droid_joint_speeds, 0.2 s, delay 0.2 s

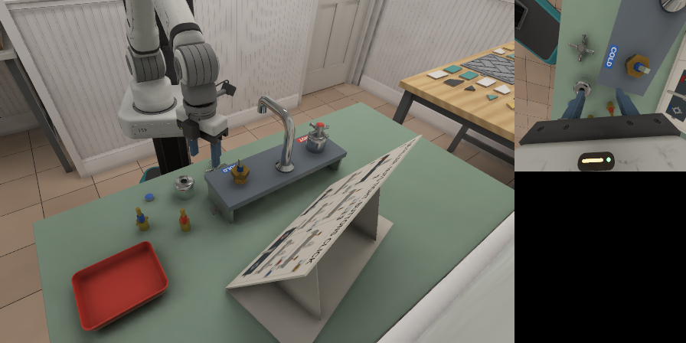R joints -21 23 98 0 59 64, 554 185 963, 0 -1 -100, 69 73 0, 58. Torso joints 421. Camera 1096 201 1414, -72 15 -68, 16 99 5

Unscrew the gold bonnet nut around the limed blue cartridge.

[-0.19, 0.16, -0.37, 0.00, 0.21, 1.59, 0.47, 0.000]
